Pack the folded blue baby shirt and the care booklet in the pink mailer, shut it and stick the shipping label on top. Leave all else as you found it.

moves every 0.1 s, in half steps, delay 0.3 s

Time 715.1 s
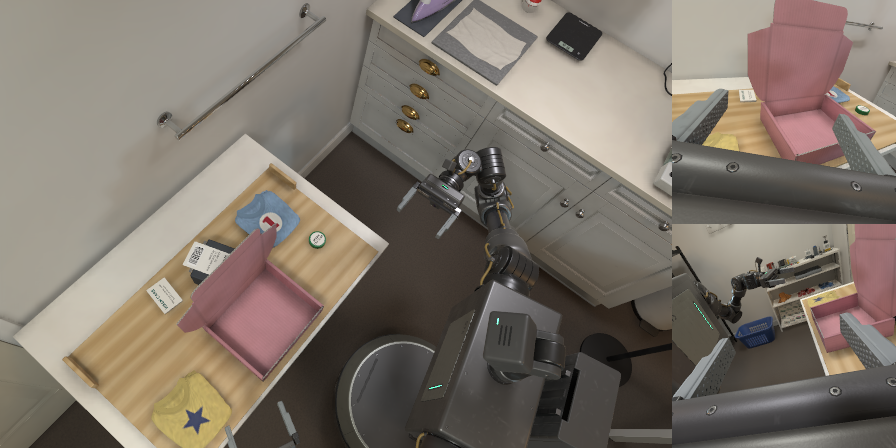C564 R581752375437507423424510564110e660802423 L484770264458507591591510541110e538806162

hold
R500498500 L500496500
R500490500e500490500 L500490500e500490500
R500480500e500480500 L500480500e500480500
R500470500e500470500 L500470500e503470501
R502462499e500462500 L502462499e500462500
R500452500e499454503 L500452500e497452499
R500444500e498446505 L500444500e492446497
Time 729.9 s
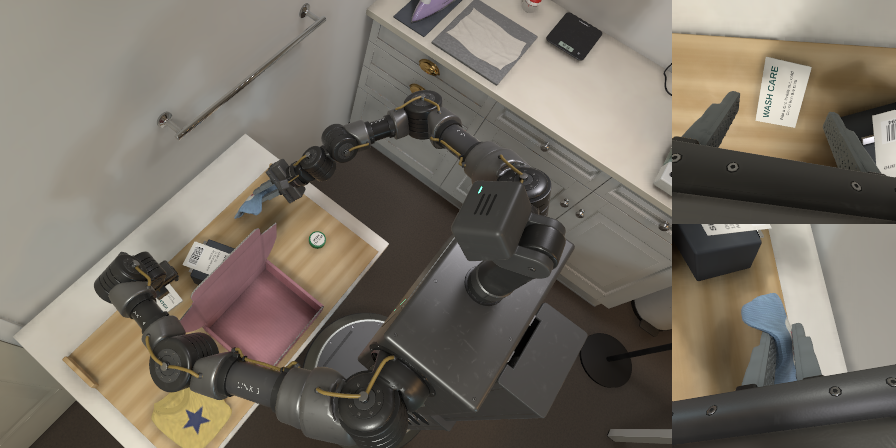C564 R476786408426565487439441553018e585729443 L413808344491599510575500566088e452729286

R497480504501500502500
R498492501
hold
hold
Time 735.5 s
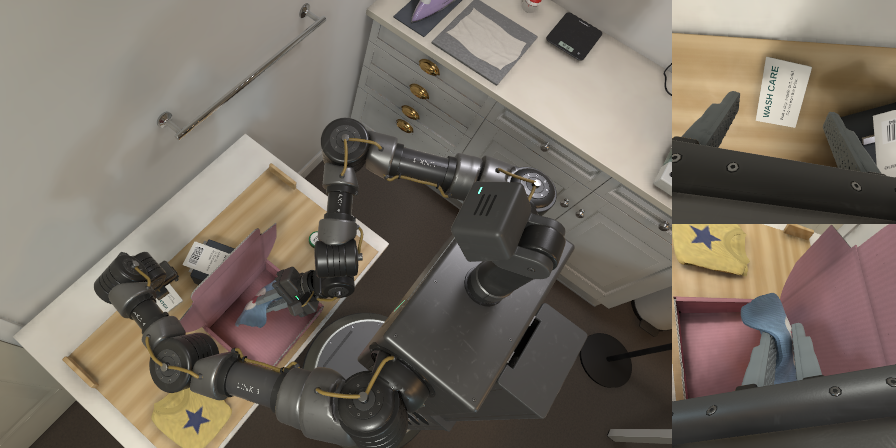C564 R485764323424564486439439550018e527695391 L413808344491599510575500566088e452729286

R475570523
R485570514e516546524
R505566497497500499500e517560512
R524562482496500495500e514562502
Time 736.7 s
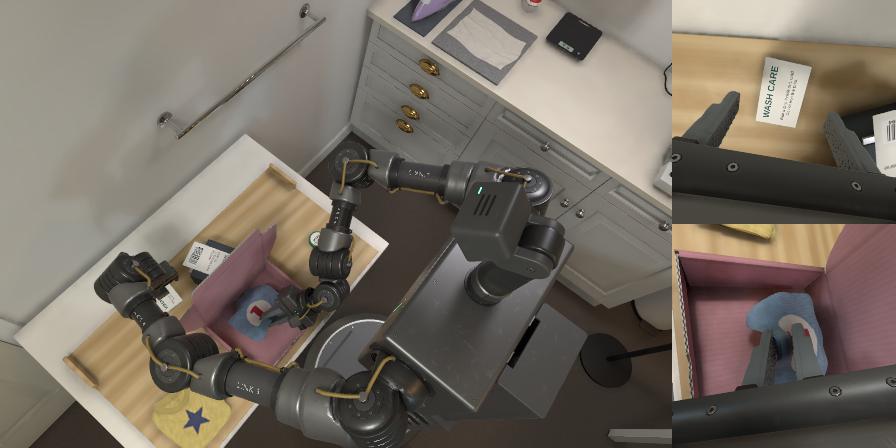C564 R488798321428568483435445553018e536725398 L413808344491599510575500566088e452730286

R514540489495500494500e514530493
R511532490496500495518e515526495
R508522494e513522498
Re507510501
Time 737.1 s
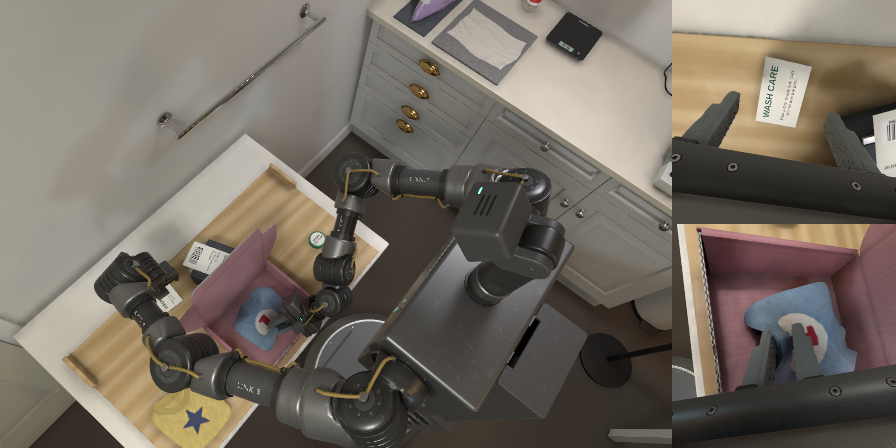C564 R492808318432571480433451555018e541735397 L413808344491599510575500566088e452730286

R502500499
hold
hold
hold
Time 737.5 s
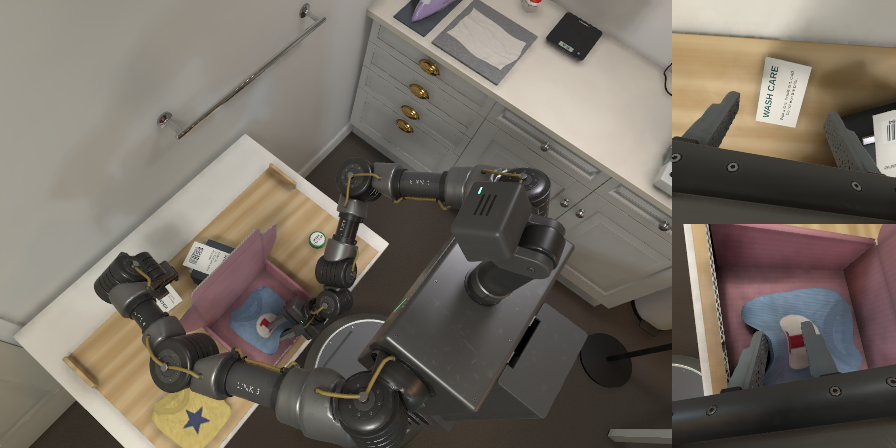C564 R493811317433571479432453556036e543738397 L413807344491599510575500566088e452729286

hold
R506484495 L496500500504500503500
R513468489 L490502498507504505500
R519452484 L488500494512514512500
R522444481 L492494493516522515500
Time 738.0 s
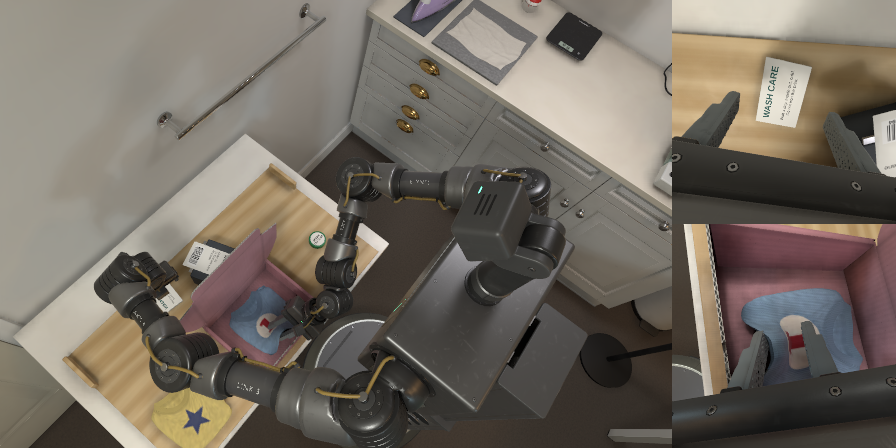C564 R493811316433571479432453556036e543738397 L413808344491599510575500566088e452729286

R520436482 L504488489516528515500
R515428486499500498494 L515486490516530510500
R505416497493502499500 L518498496512522506500
R497406512486502498500 L512510501510510502500
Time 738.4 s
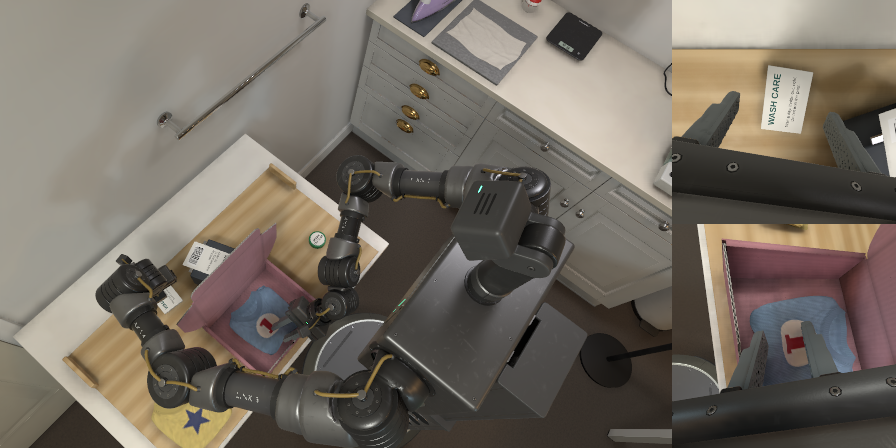C564 R496803314433571479432453556036e543739397 L411807343485597518580501560088e451732278

R495406540478500495500
R501416566474498492500
R514432589474494492500 L498500501500500500500
R524448601478490491500
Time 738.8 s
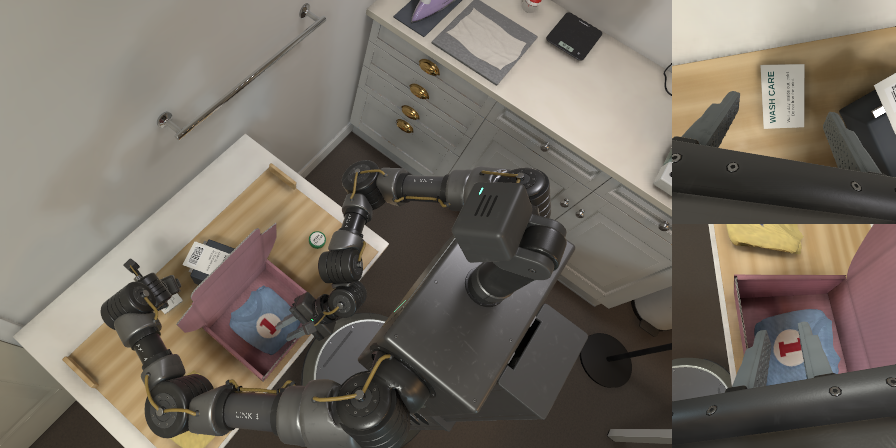C564 R498786313434571475432456558030e547745397 L414807342484594529588500547088e452735267

R528462609482490491500
R529470610487490491500
R524480610490490494500
R521486617490490494500
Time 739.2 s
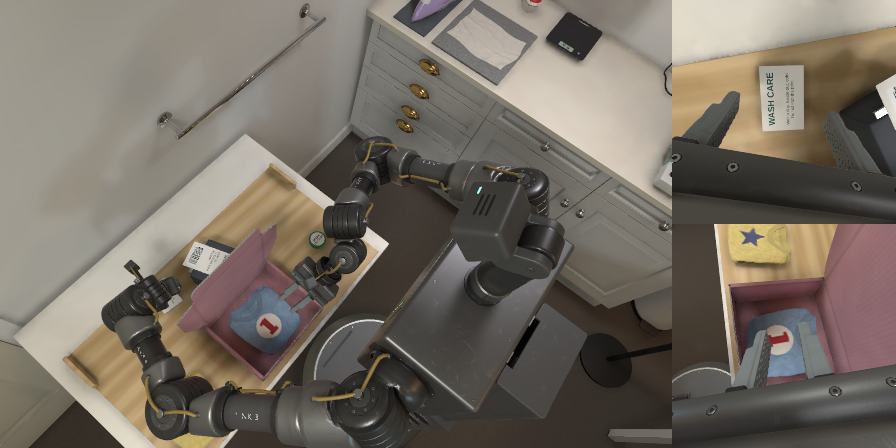C564 R500772329439569461427470562030e556739416 L414808342484594530588500547088e452736266

R514490617490490494500
R508490618490492494500
R499492618493494495500
R490494618493496495500
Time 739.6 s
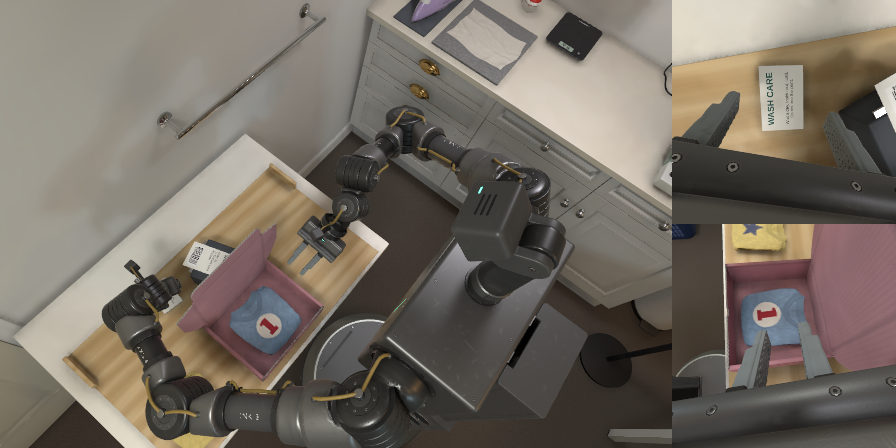C564 R505768351445569452422479559030e575733436 L414807342484594530588500547088e452736266

R478494615491498495500
R466494614488500494500
R454494608488502494500
R443494603488506494500
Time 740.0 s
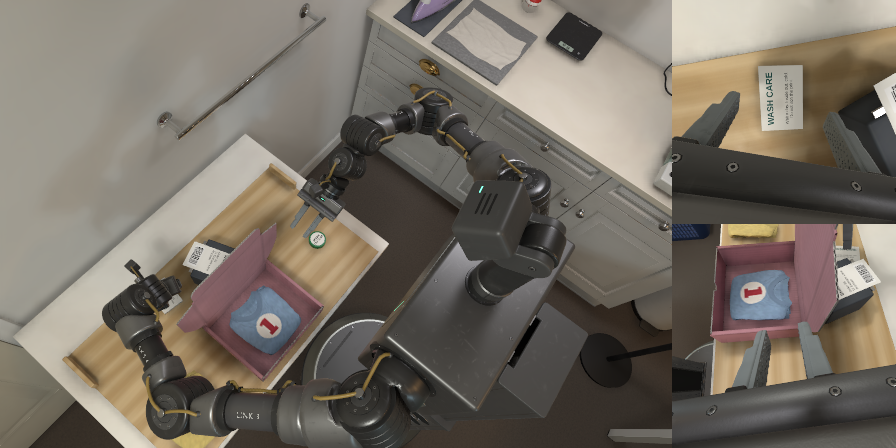C564 R505766375450568446419485556030e590727446 L414807342484594530588500547088e452736266

R430492594488508494500
R424492581488510494500
R434492561489510496500
R453494540492508497500
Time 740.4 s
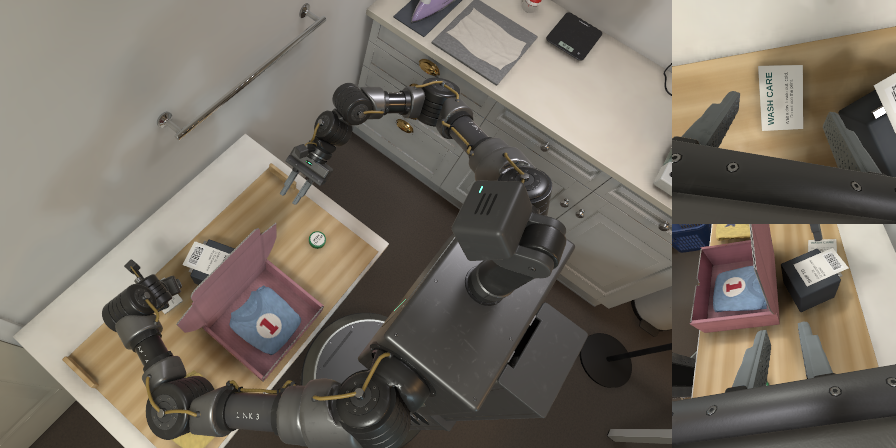C564 R497765398452565441419493558030e591722448 L414807342484594530588500547088e452736266

R478498519
R493498508
hold
hold
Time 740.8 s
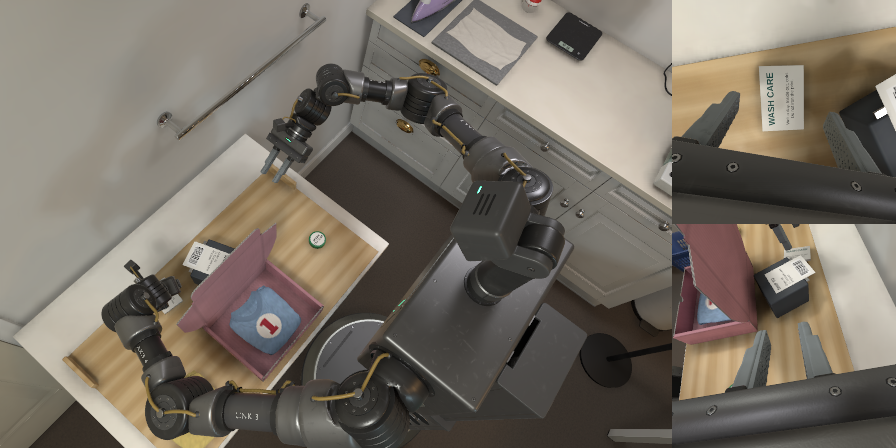C564 R484763411451561438422500563030e580717446 L414808342484594530588500547088e452736266

hold
L499512503
L498526505
L499542507
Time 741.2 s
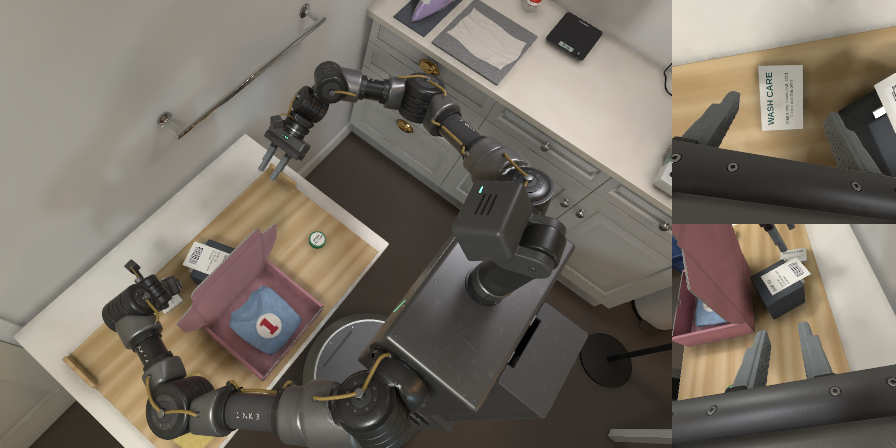C564 R483763412450561439423501563030e579716446 L414807342484594530588500547088e452736266

L495548509
L496552511
L494548510
L497536508
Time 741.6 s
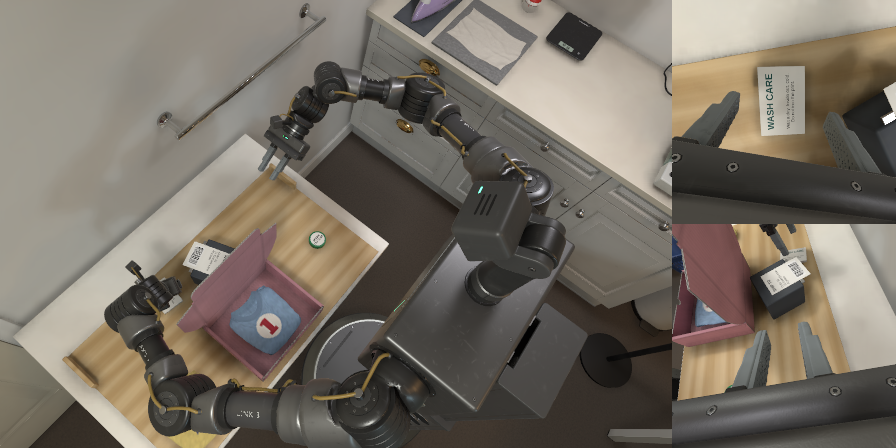C564 R483763411450561439423500563030e579716446 L414812343484594530588500547088e453737268

L497524504
L499512503
hold
hold
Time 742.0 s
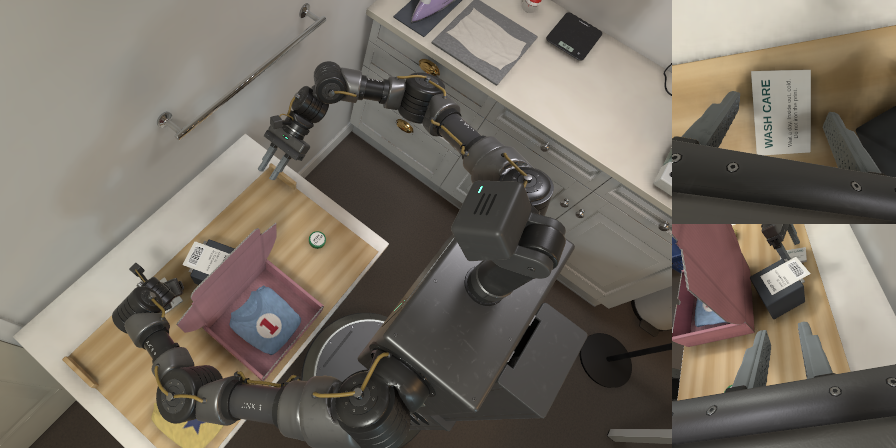C564 R483763412450562439423501563030e579716446 L413821345484594530588500547088e455740273

L502498499500500500467
hold
hold
hold
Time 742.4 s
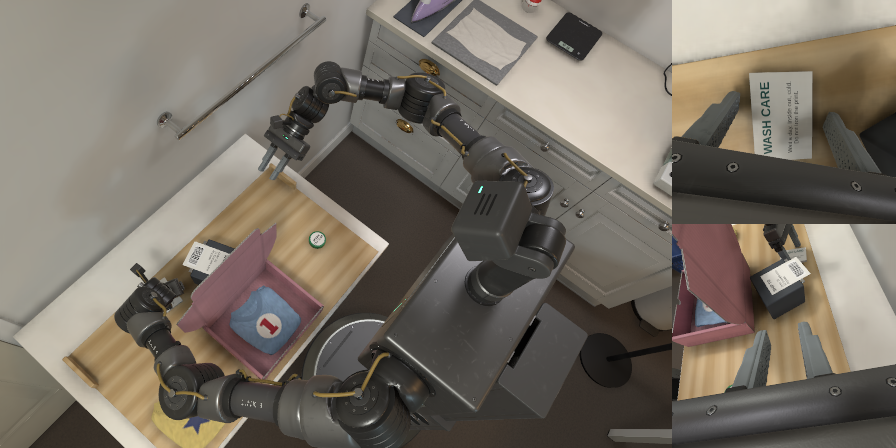C564 R483763412450561439423500563030e579716446 L412823345484594530588500547088e455740274

hold
hold
L500500500
hold
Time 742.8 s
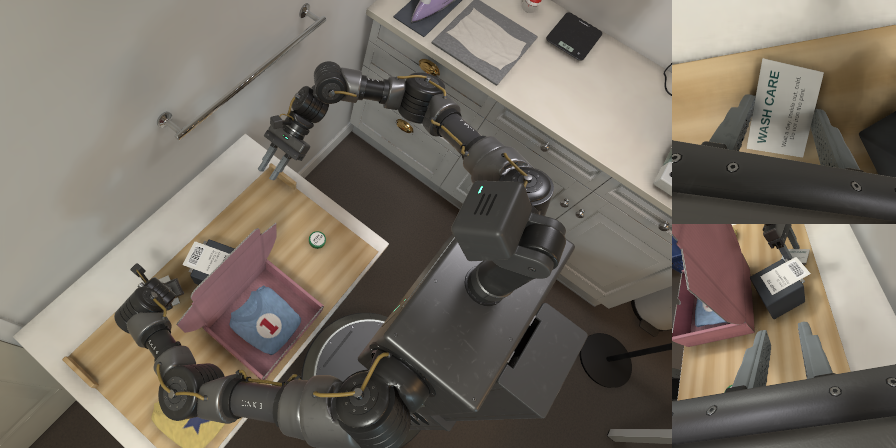C564 R483763412450561439423500563030e579716446 L413823345484594530588500547059e455740274

L500496500
L501478497
L502456495
L503428492
L505410491
L505414491
L505438493
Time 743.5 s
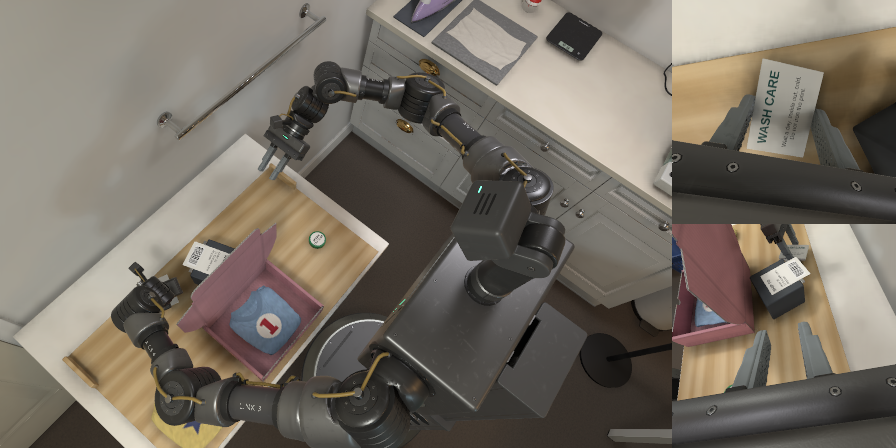C564 R483763412450561439423501563030e579716446 L413817344484594530588500547059e454739272

L503466496
L499486498
hold
hold
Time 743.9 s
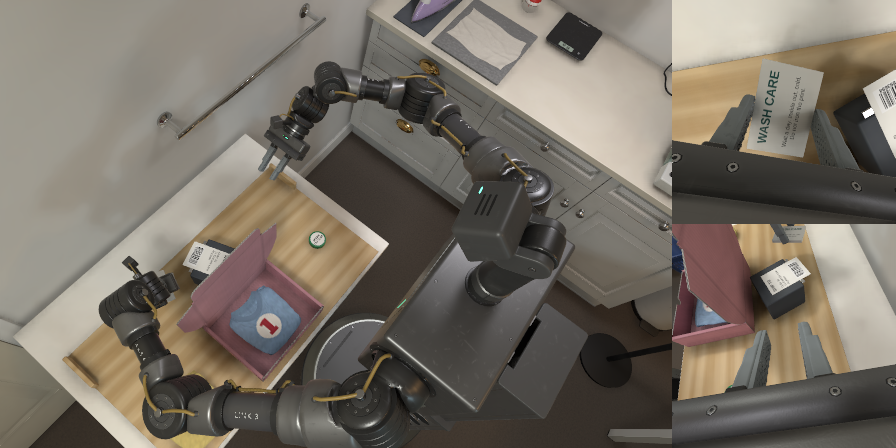C564 R483763411450561439423500563030e579716446 L414802343484594530588500547059e451733267

hold
L490500483
L476500460
L460502426500498500500e498498445
L451502399
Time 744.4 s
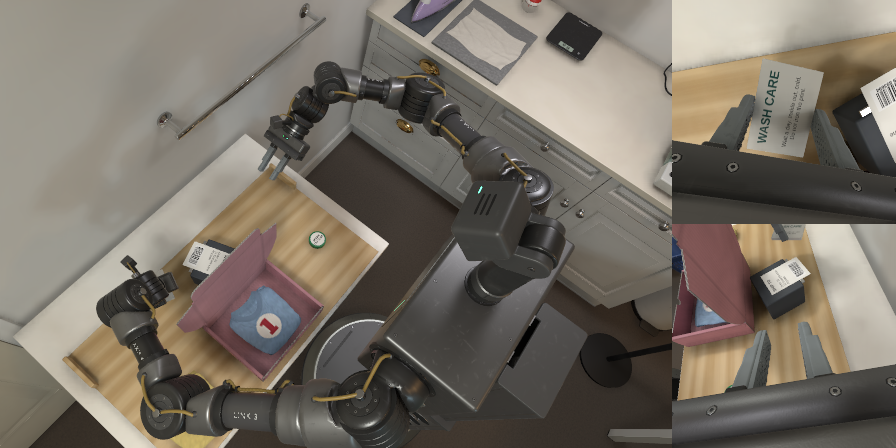C564 R483763411450561439423500563030e579716446 L414802343484594530588500547059e450733267

L454500382
L462496379
L480496379500498500500
L495494378
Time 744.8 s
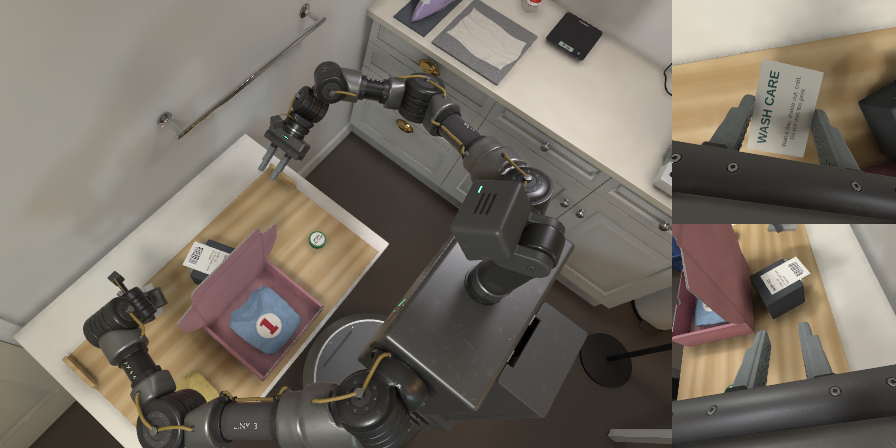C564 R483763412450561439423501563030e579716446 L407802330484594530588500548059e450732258

L516492377
L537490382
L562488393
L582486407
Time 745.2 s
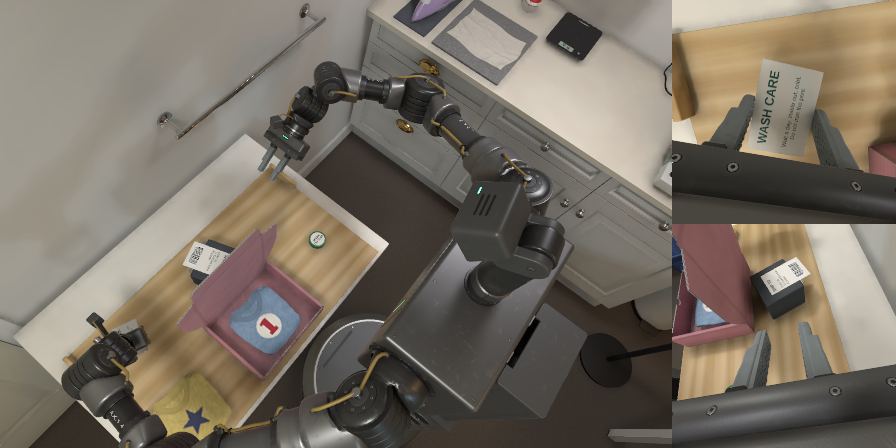C564 R483763412450561439423501563030e579716446 L402801305483594530587500549059e451728238

L599486434502498499500
L612486457500494500500
L622488486500492500500
L623490507499490498500
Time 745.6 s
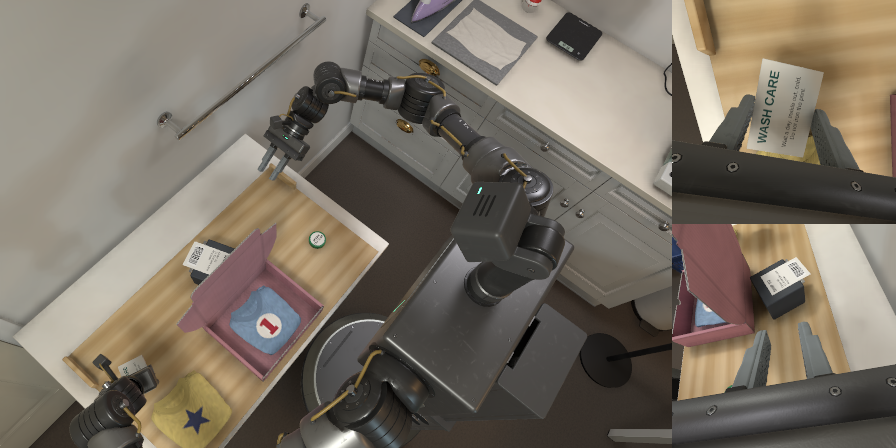C564 R483763411450561439423501563030e579716446 L412799284483594529587500549059e459721215

L620492529501490497500
L614494547501488497500
L608496563499486498500
L597496573500486500500
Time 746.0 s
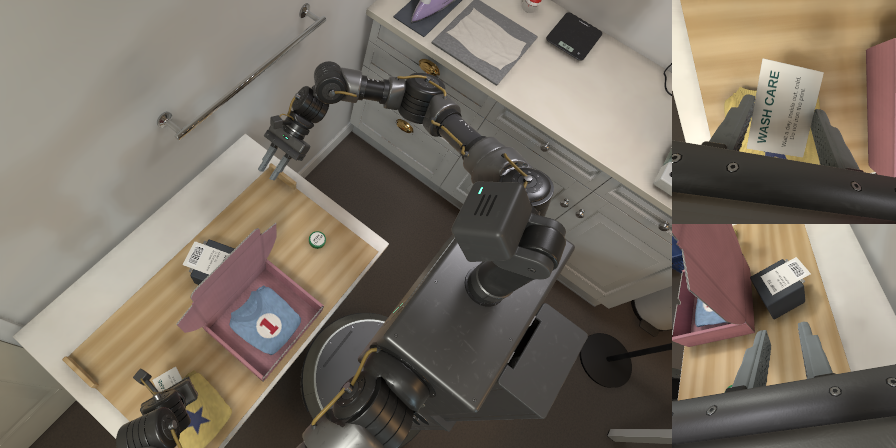C564 R483763411450561439423500563030e579716446 L436797279481594528585501553059e465713202

L576496570500488500500e461560599
L556500562500490500500e456534603
L545500556500490500500e448504609
L545500556500490500500e439480627
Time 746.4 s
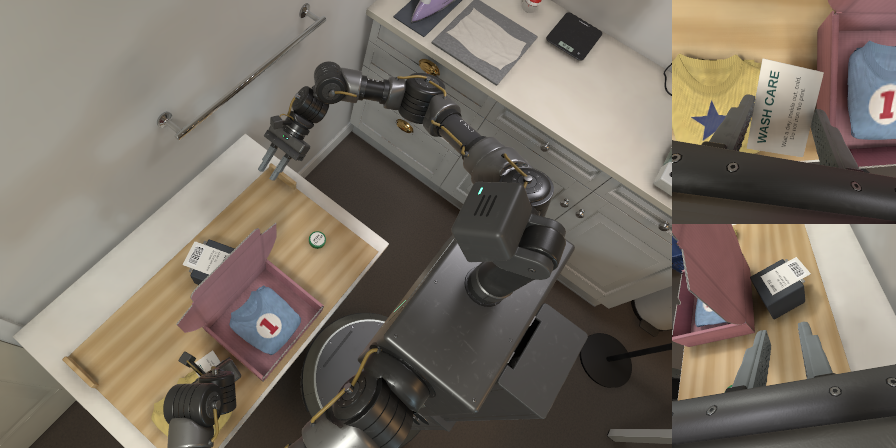C564 R483763411450562439423500563030e579716446 L458796290479594527579500561059e462724211

L545500561500488500500e434456654
L543500561497488499500e441444673
L546502569497488499500e459440697
L551502582497486499500e485438723
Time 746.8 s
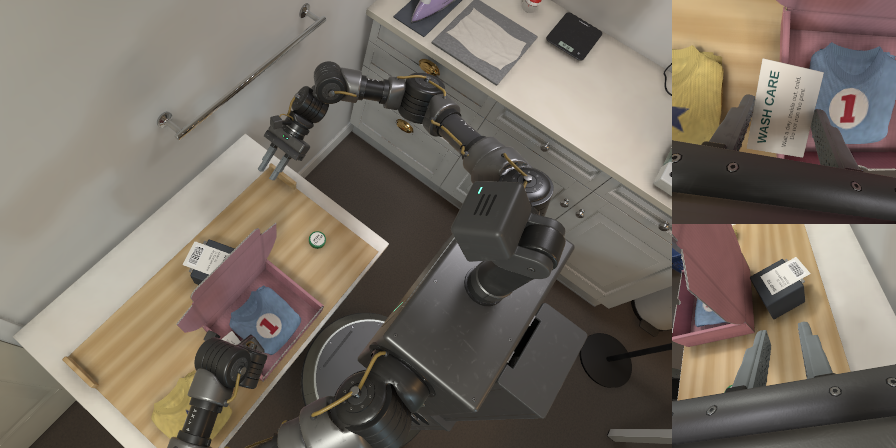C564 R483763411450562439423500563030e579716446 L468795302477594526575499566059e452727233

L550502589498484501500e512438727
L541500576498486501500e526448678
L528502553500490500500e525462612
L514500524
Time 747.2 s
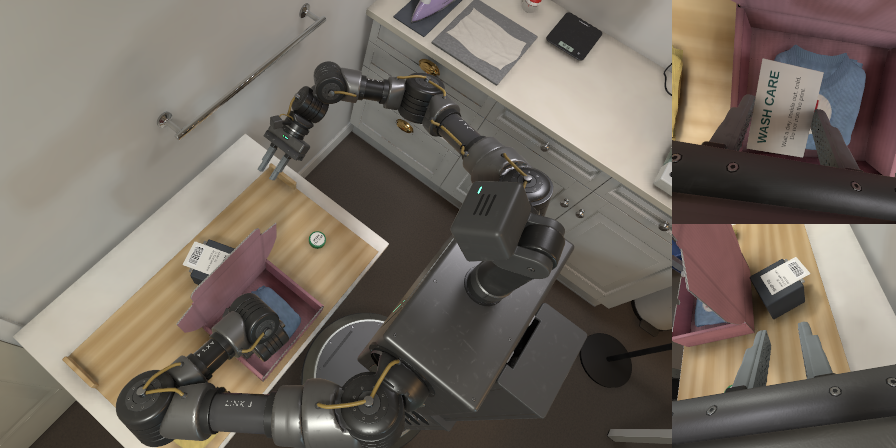C564 R483763411450562439423501563030e579716446 L478796316476594524569499572059e444716271

L504500505
hold
hold
hold
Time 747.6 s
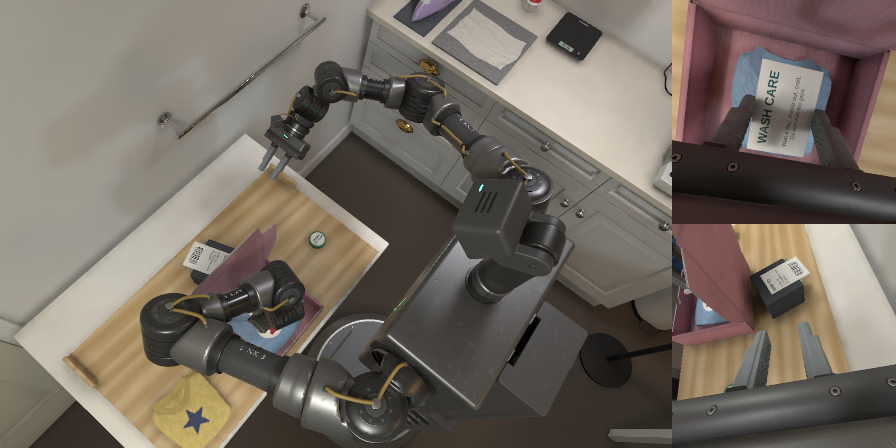C564 R483763412450561439423501563030e579716446 L483796328473594522564500577059e448707297

hold
hold
L500500500
hold
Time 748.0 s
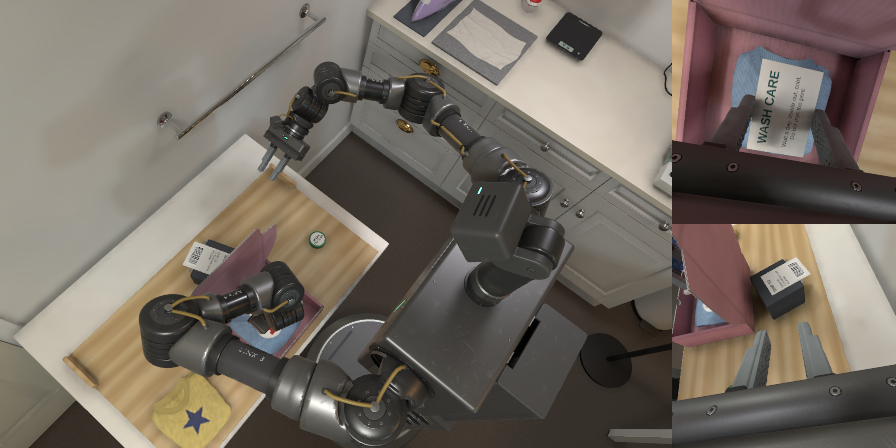C564 R483763411450562439423500563030e579716446 L483796328474594522564500577059e448708297

hold
hold
L499514503e504500503
L497532504500498500500e502510499
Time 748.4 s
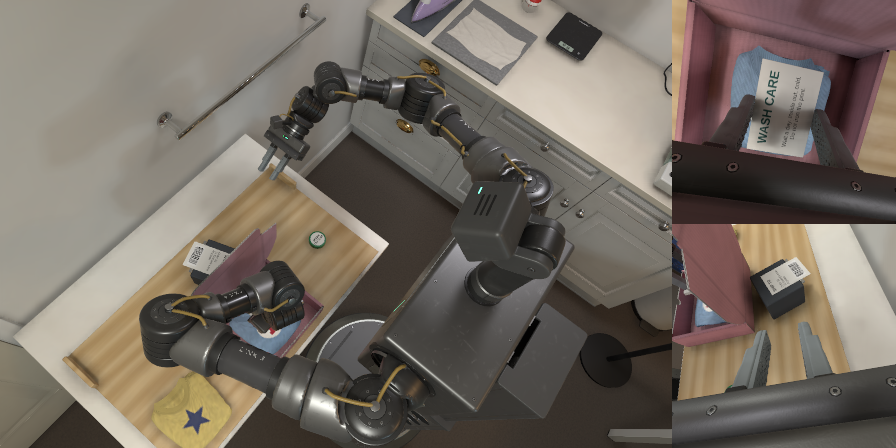C564 R483763411450562439423500563030e579716446 L483796328474594522564500577059e448708297

L494550505e500536482
L491560504e499552465
L491560504e502554463
L493554503500500500500e502546468
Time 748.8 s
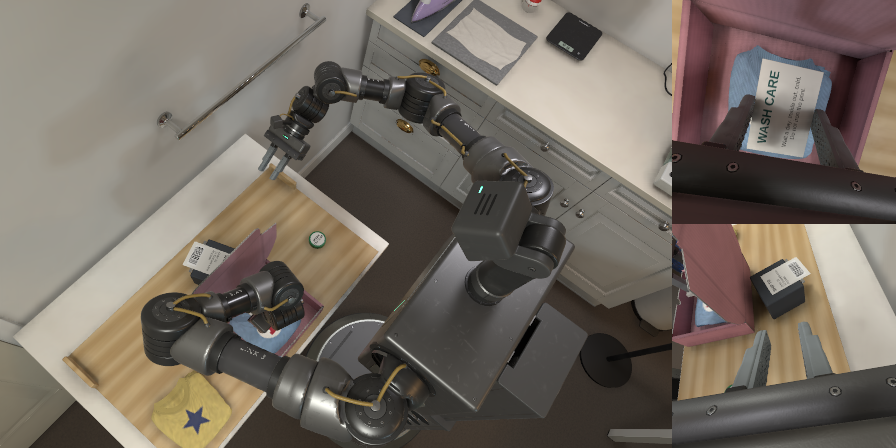C564 R483763412450561439423500563030e579716446 L483799329473594522564500577059e449708298

L497544504
L501534502
L501524502
L500520500500500500518
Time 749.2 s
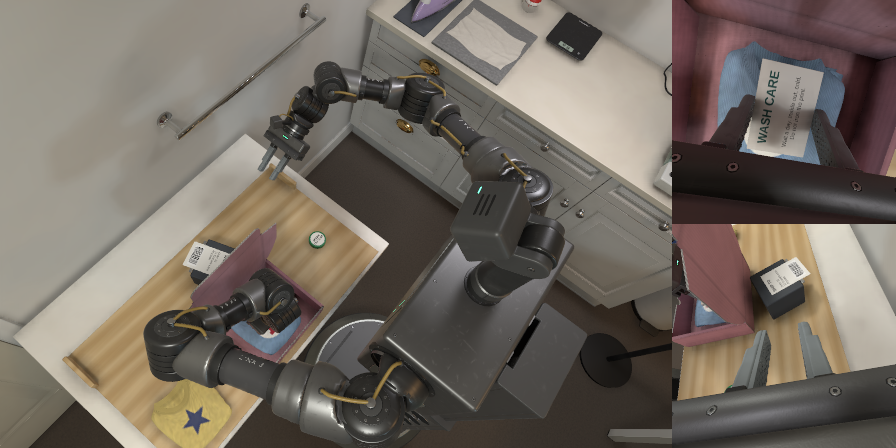C564 R483763411450562439423500563030e579716446 L482811330473594521563500578059e449718291

hold
L501504497
hold
L502500499
